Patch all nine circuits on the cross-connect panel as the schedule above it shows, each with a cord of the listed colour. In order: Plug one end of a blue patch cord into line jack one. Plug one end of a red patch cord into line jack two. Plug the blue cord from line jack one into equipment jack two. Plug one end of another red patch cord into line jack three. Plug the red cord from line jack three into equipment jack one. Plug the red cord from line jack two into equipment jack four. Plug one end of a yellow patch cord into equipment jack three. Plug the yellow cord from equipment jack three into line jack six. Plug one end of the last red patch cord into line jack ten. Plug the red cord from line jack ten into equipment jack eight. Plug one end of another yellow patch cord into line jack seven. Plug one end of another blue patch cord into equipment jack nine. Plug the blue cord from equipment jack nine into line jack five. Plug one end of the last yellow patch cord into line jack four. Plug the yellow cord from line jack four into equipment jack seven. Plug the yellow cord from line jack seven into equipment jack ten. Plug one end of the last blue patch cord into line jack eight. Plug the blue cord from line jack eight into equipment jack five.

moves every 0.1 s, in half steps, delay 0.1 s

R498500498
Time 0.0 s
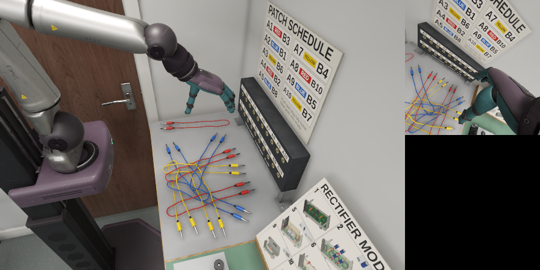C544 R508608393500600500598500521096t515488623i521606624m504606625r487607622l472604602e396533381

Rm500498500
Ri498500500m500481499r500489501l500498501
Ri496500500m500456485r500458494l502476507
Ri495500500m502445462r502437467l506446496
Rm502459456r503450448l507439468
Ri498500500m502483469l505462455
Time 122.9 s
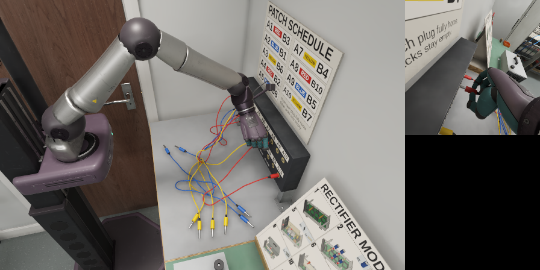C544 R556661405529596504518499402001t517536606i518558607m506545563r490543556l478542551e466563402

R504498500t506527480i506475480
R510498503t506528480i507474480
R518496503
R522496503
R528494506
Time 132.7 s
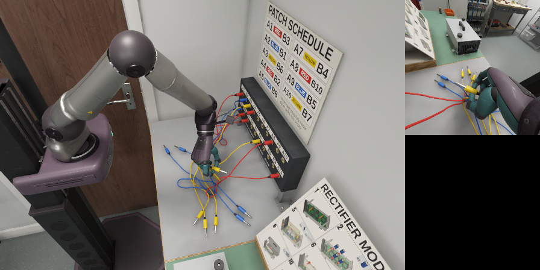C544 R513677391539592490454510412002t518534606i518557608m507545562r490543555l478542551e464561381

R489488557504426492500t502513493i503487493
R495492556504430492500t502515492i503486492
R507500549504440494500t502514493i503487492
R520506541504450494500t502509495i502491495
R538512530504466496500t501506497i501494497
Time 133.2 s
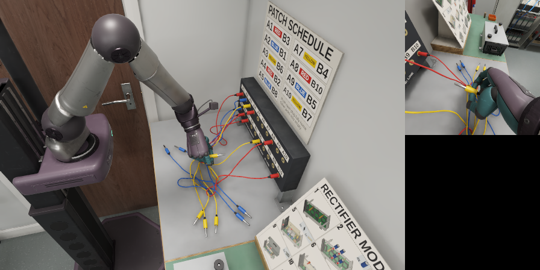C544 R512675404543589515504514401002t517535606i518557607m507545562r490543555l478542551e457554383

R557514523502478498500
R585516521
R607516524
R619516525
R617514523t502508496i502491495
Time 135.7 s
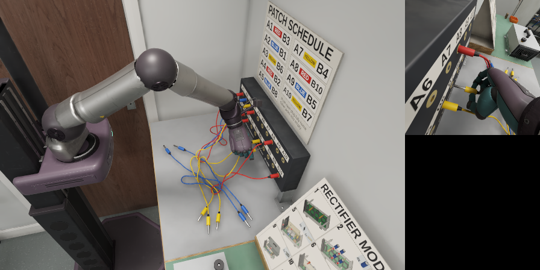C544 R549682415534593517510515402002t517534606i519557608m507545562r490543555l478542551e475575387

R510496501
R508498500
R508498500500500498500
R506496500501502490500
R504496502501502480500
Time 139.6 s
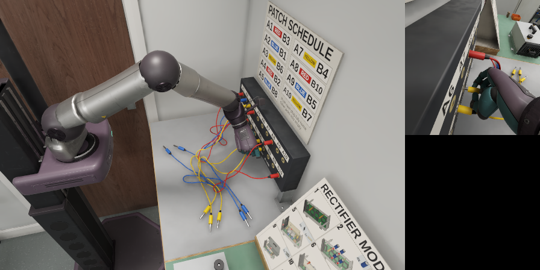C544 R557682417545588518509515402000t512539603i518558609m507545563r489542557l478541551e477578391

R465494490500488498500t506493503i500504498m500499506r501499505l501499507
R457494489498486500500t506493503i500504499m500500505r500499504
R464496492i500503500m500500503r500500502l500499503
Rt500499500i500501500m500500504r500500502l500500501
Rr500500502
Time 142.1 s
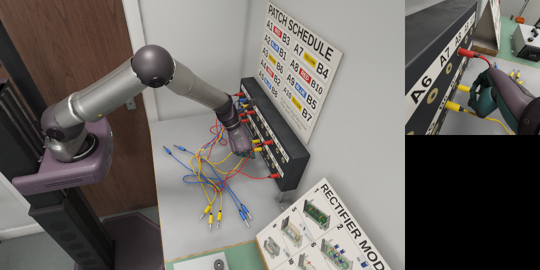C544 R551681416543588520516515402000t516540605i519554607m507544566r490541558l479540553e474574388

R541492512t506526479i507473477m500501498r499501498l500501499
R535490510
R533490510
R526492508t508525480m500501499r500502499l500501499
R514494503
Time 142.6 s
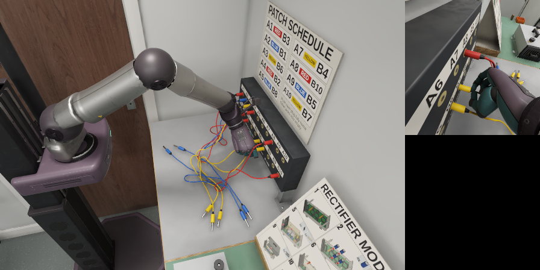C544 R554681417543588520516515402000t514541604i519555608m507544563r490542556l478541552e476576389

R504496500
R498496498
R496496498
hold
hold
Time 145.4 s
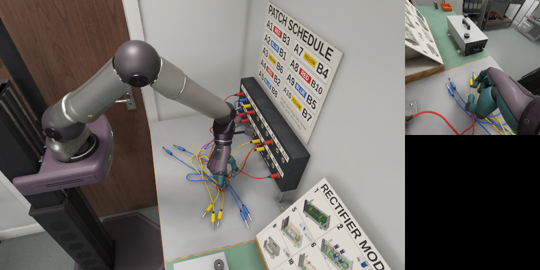C544 R527679378538592488438515423008t518531606i518564608m506544574r490540566l478539560e468567377

R523574449502532502500
R526584465
R525582477
R523570483
R515546491500500500500
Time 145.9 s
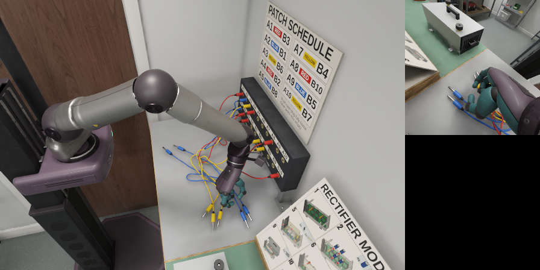C544 R532694368532593481422515440008t518531606i518564608m506544574r490540566l478539560e477582373

hold
R500506498
hold
hold
hold
R504506496504510500500
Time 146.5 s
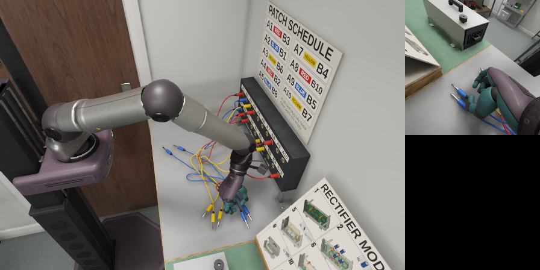C544 R534700366532593481421515440008t518531606i518564608m506544574r490540566l478539560e479588373

R511514491506518500500
R515522485508526502500
R515524483508528502500
R515524483508530502500
R513522485508528500500
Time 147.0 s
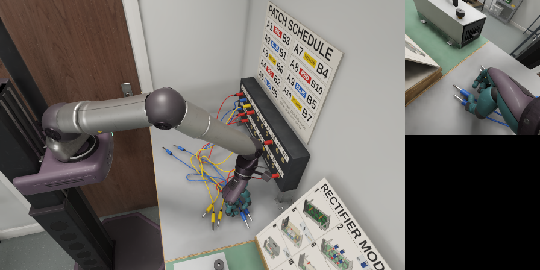C544 R536703364529594481415516451008t518531606i518564608m506544574r490540566l478539560e481593371

R511524489506520500500
R506524492
R502522496
R500516498
R500510500
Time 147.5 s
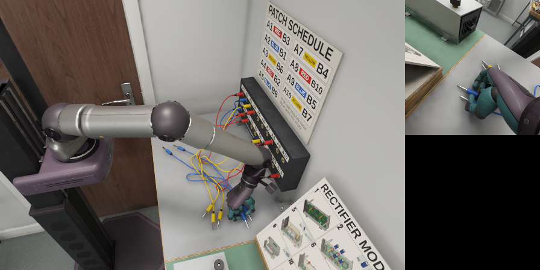C544 R538709362525595481409517463008t518531606i518564608m506544574r490540566l478539560e483601370

hold
Rt499499501
hold
hold
hold
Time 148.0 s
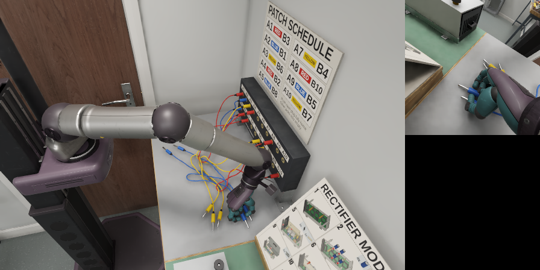C544 R539710362526595481409517463008t518531606i518564608m506544574r490540566l478539560e483602370

Rt498500501i500499500
Rt499504500i501495500
hold
Ri500495500
Rt499502500i500495500
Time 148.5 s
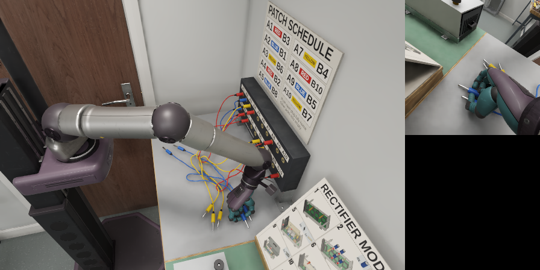C544 R539710362526595481409518463004t518534606i518561608m506544574r490540566l478539560e483602370

Rt500501499i501497498l501500499
Rt500507496i502491494m500500497r500501498l501501498
Rt501513492i503487491r500500497l501500497
Rt501514492i502487491m500500497r500500497l501500497
R494486504t501516492i503485492m500500497r500500497l501500497
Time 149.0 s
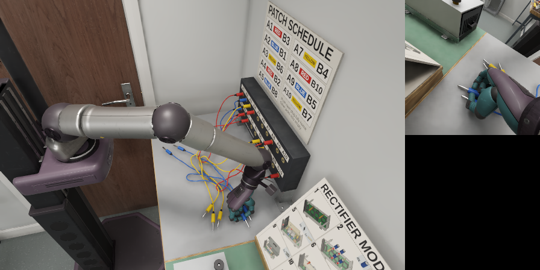C544 R539710362526595481409517463001t518535605i518558607m506544572r490540564l479539558e483602370

R488464507i502484491m500500497r500500497
R479430513t501513493i500486492m500500497r500500497l500500498
R471396520t501509496i500490495m500500497r500500497l500500498
R467378524500498500500t501506497i500493496m500500497l500500498
R468372526500496500500m500500497r500501497l500501498
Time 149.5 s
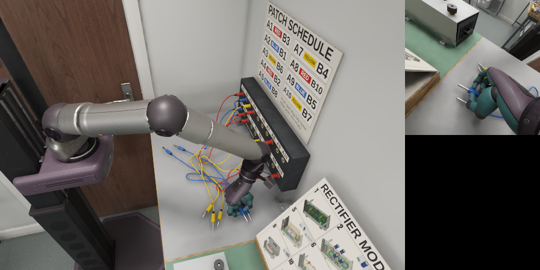C544 R536701364526595481409517463001t518535606i518558608m506544567r490540559l479539554e480594369

R478382527500484500500t501508496i502491495m500500497
R492396532498470500500t501510495i502490494m500501498l500501499
R504412536496452500500t501509496i502491495m500501498r499501499l500501499
R514422543496438500500t501510495i502490494
R521432545496428498500t501512494i502488493r499502499l500501499
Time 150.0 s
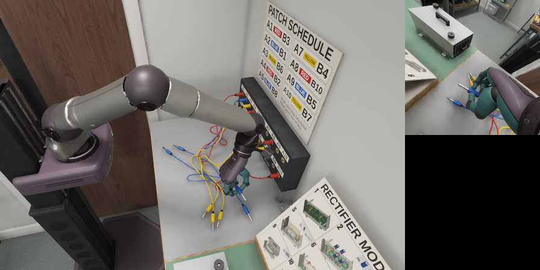C544 R533677370529594484415518450002t518535606i518558608m506545563r490541557l479541552e472575370

R525438546496424498500t501513493i502487492
R525442544496422498500t501515491i503485490
R526446542496422498500t502516491
R526448542498422498500t502517490i499484489
R528450542498422496500t503517490
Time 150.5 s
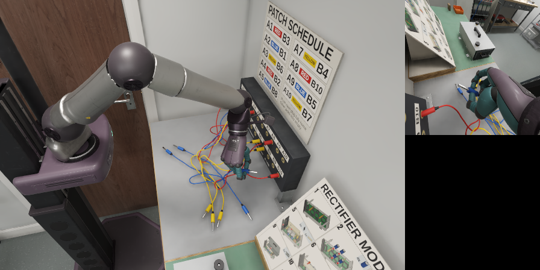C544 R538664380535594499454516413001t517535606i521558608m506545562r490543556l478542551e465564373

R530454542498424496500
R532460542498430496500
R532474538498438496500
R532492532500450496500t502513493i502488493
R531514522500464498500t501508496i501492496r500501499
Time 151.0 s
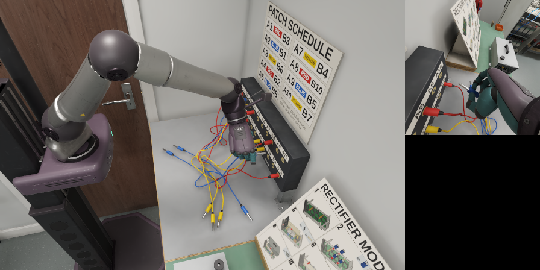C544 R545656390532593516505516401001t518535606i519558608m506545562r490543556l478542551e458558372

R527532514
R522534507500490500500
hold
Rt502510495i502490495
R498500500500500498500t502512494i502489494
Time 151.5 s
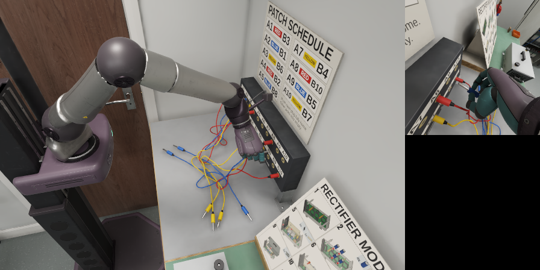C544 R550661393530593522521516404002t518535606i518558608m506545562r490543555l478542551e462562371

Rt502514493i503487493
R498498500t502515491i503486491
Rt502517490i504484490
R500498500500500502500t502518489
R506498500497494514500
R512498501496490526500
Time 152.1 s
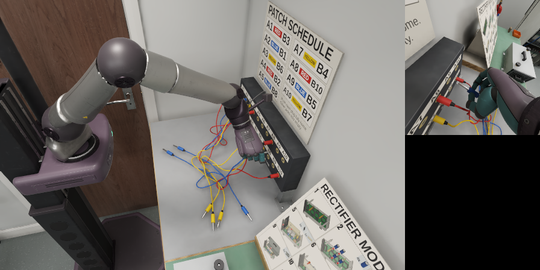C544 R550661393530593521521515404002t518535607i518557608m506545562r490543555l478542551e462562371

R518498501494486534500
R516500501494484534500
R510500501495488524500
hold
hold
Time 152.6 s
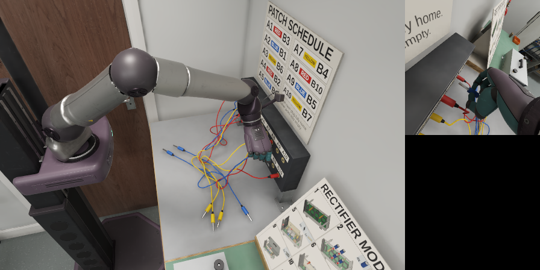C544 R553661394509598519527516405002t518535607i518557608m506545562r490543555l478542551e467568371

hold
R498498500
hold
hold
hold
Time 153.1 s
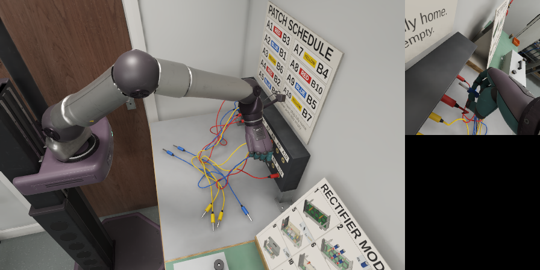C544 R553661394508598519527516405002t518535607i518557608m506545562r490543555l478542551e468569371

hold
hold
hold
hold
hold
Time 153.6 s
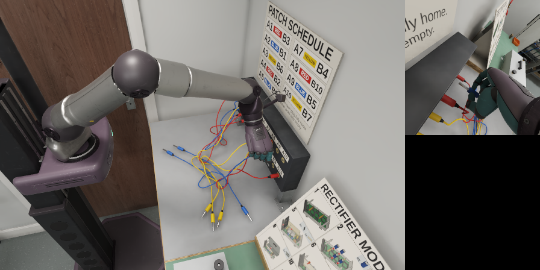C544 R553661394508598519527516405002t518535607i518557608m506545562r490543555l478542551e468569371

hold
R500498500
R506498500502496494500
R512496503503494490500
R514496503503494490500
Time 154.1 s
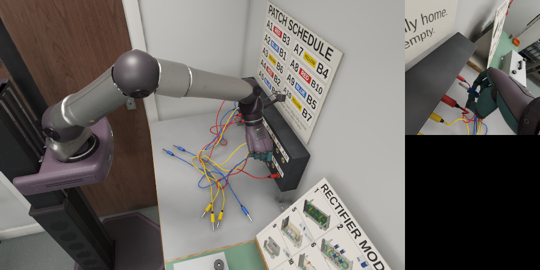C544 R553661394508598519528516405002t518535607i518557608m506545562r490543555l478542551e468569371

R514496503
R512498501
R510498503
R508498500
R506498500
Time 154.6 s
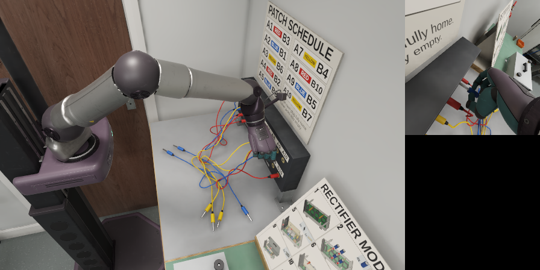C544 R557661394512597520531516406002t518535607i518557608m506545562r490543555l478542551e468569371

R506496500502502494500
R504496500505502486500
R502496500505502482500
R500496500505502482500
R504496502505502486500
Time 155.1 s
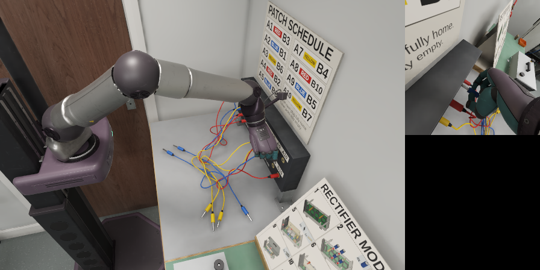C544 R558661395517596522531516406001t518535606i518557608m506545562r490543555l478542551e468569371

R510496503502502492500
R510496503
hold
hold
hold
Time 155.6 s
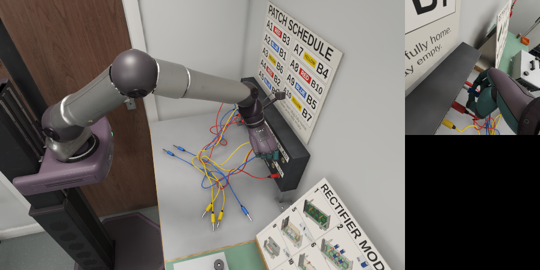C544 R560661395523594524531516406001t518535606i518558609m506545562r490543555l478542551e467568371

hold
hold
hold
hold
hold
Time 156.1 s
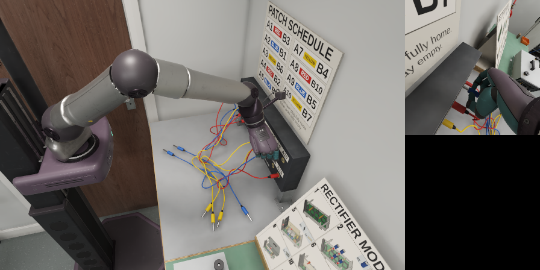C544 R560661395523594524531516406001t518535606i518558609m506545562r490543555l478542551e467568371

hold
hold
hold
hold
hold
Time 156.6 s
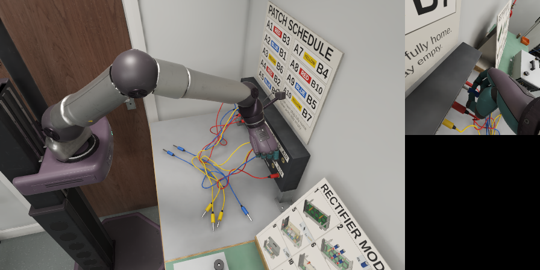C544 R560661395523594524531516406001t518535606i518558609m506545562r490543555l478542551e467568371

hold
hold
hold
R504496502
R506496502t503524483i505477482m500500501r500500501
R514496505t504528479i507474478
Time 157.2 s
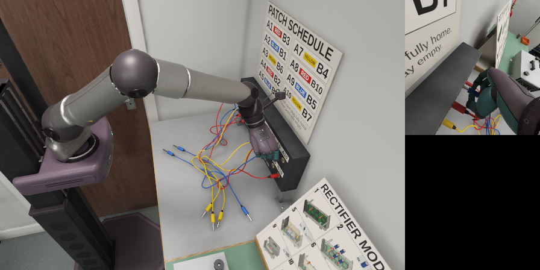C544 R560661395523594524531516406001t518535606i518558609m506545562r490543555l478542551e467568371

R520494505t504529478i507473477
R526494508
R530494508m500500499
R532492508
R530492508
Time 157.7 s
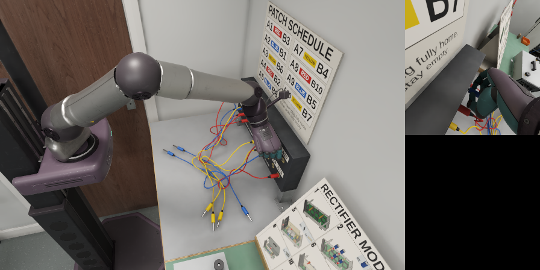C544 R563660396523594524530516406000t517536606i518558609m506545563r490543556l478542551e470571372

R524492505
R522492505500498496500
R512494501503498490500
R502498498505500484500
R498498498505500480500
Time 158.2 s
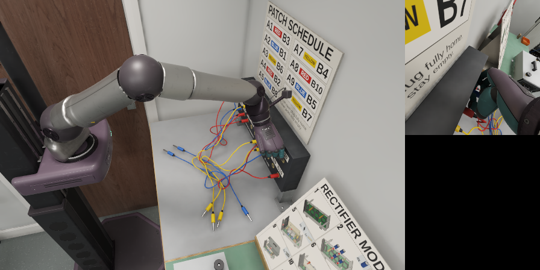C544 R565660396524594523529516406000t514537606i518559609m506545562r490543556l478542551e471572373

R494498496505500482500
R494498498503500486500
R496498498
hold
Ri507471475
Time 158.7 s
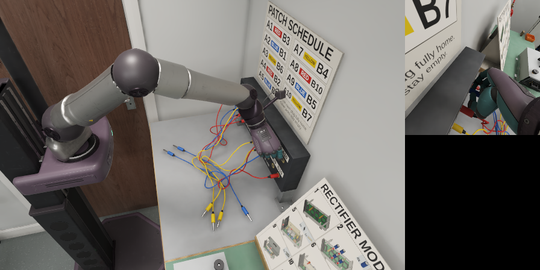C544 R565660396534590526530516406000t515537606i518559609m506545562r490543556l478542551e468568372

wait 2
Rt503515491i504483490
R500496496t499500500i500499500
R500494496t500498500i500502500
R498492496t500496500i500505500
R488476495t501494501i500507499m500499503r500499502l500499501
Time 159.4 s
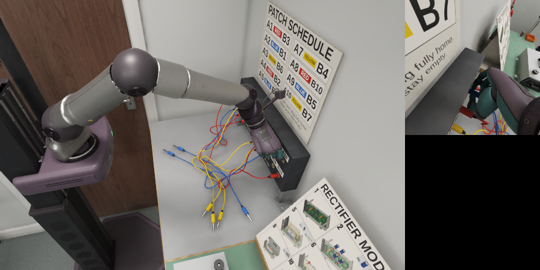C544 R565660396535590526530516406003t515534607i518560610m506545562r490543556l478542551e467568371

R474460492502502500500t502494501i500504499m500499507r500498506l501498505
R459452490500510500500t502498500m500498507r500499504l500499504
R445462483500520500500t501501499i500499499m500500506r500497504l501498504
R431484478500534498500m500500505r500498504l500499504
R420510469498548498500r500499504l501499504
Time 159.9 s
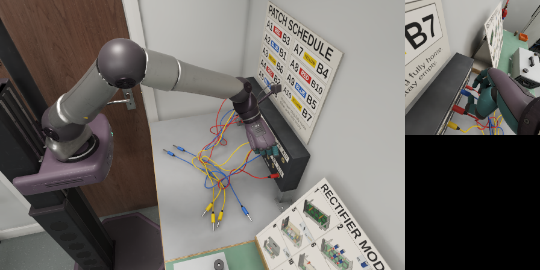C544 R558653394537590524524516404009t517530607i518564608m506543571r490540562l478539556e462562371

R408536465498562498500m500500503r500501503
R402552460498572500500
R398564458496578500500r500500501
R400570456496580500500
R406574458496576500500
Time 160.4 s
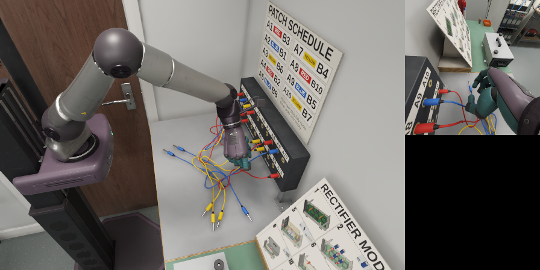C544 R540661385544590503478514404008t517530606i518564608m506543574r490540566l479539559e460559375

R418576459496570500500
R440574464496556500500
R466574470498542500500
R496578474
R519584477
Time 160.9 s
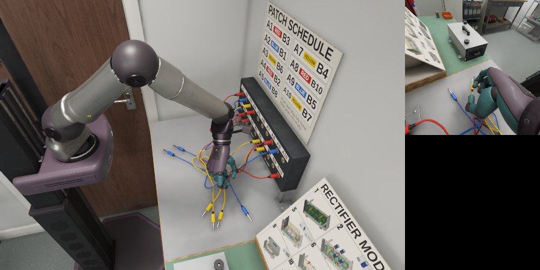C544 R527677376542589482440513421008t517530606i518564608m506543574r490540566l479539559e467566377

R537594478
R543598479
R539590480500500500500
R531574482
R519546489
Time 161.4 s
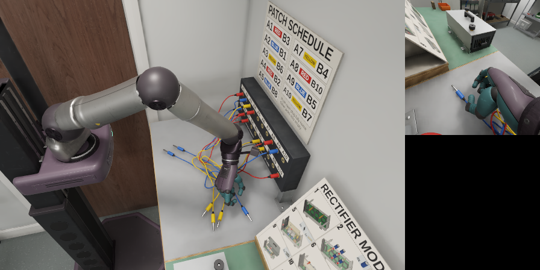C544 R534697372541589481438512423008t517530606i518564608m506543574r490540566l479539559e477581377

hold
hold
hold
hold
R506510494
R515522489
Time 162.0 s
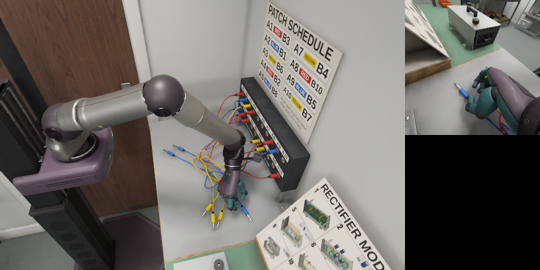C544 R536701371541589481438513423008t517530606i518564608m506543574r490540566l479539559e479587377

R521532485
R521532485
R515530489
R511526491
R506522494
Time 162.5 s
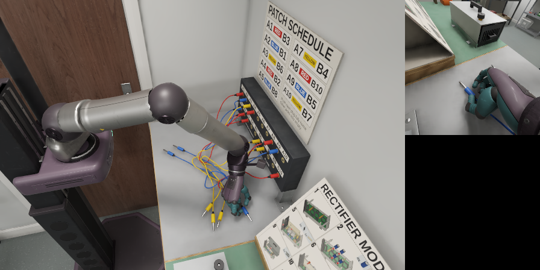C544 R540707369541589481438512423008t517530606i518564608m506543574r490540566l479539559e482593377

R502518498
hold
R498504500
hold
hold
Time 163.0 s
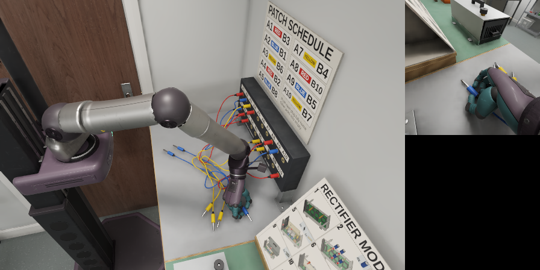C544 R541710368541589481438512423008t517530606i518564607m506543574r490540566l479539559e483596377

Rt500505500i500495500
hold
hold
Rt501501499i501498499
Rt501507496i501492496m500500497r500500498l500501498
Rt502513492i503487492r500500497l501500497
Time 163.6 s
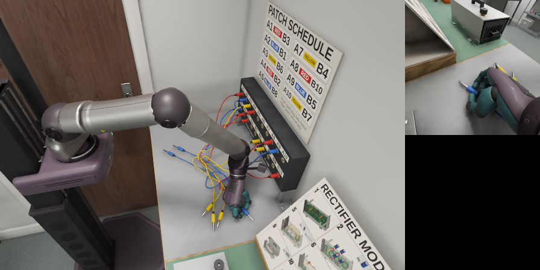C544 R541710368541589481438512423003t517534607i518561608m506543574r490540566l479539559e483596377

R494490504i502488493m500500497r500500497l501500497
R484470507t501508497i501491496m500500497r500500497l501501497
R471440512t501505498i500493497m500500497r500500497l500500497
R459412518m500500497r500500497l500500498
R451392521m500500497r500500497l500500498
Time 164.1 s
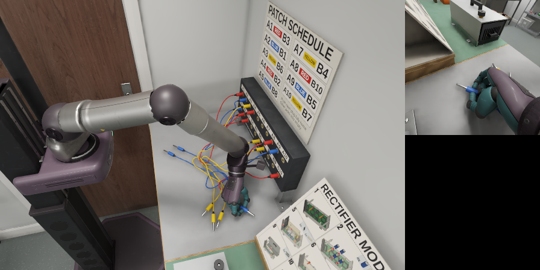C544 R539706369541589481438513423000t517536605i518559607m506543569r490540561l479540555e481592377

R442378525m500500497r500501497l500501498
R444380525t501507497i501492496m500500497
R451390521t502509496i502491495m500500497r500501498l500501499
R459408524498498502500t502510495i502489494m500501498r500501499l500501499
R464426532498490502500t502512494i503488493
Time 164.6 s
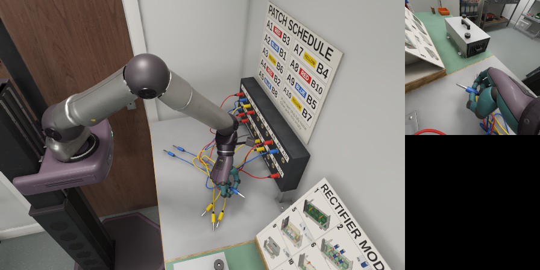C544 R529683374542589481438513423001t517535605i518559607m506543565r490541558l479540552e471571376

R461444554496478502500t501508496i502492495m500501499r499501499l500501499
R457462580494464504500t501505498i500494497m500501499
R452480605492452504500t502507497i498493496r500501499
R449494621488442505500t502506497i500493496r500501499
R446504631488434503500t501505498i500494497
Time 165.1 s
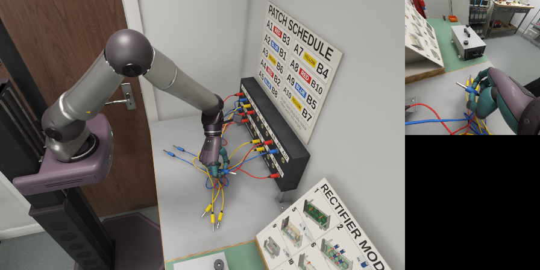C544 R520672387543589486452509412002t518535606i519558607m506545563r490542556l478542551e463560381

R446508635486430503500
R450512633486430501500t501507497i501493496
R458512628488436499500t501506497i501494496
R475514613490444499500t501507497
R492516594492456500500t501506497
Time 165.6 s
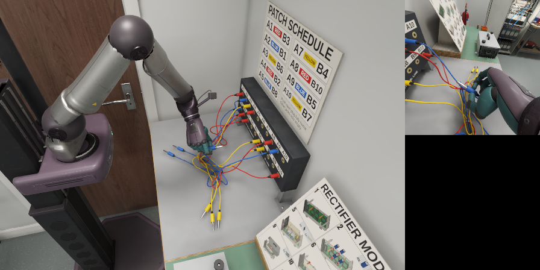C544 R510674415545589498499499400002t518535606i519558607m506545563r490543556l478542551e463559396

R518518569494468500500i501494497
R541518547
R570518530500490500500
R599516524e536546504
R615514523e540554504
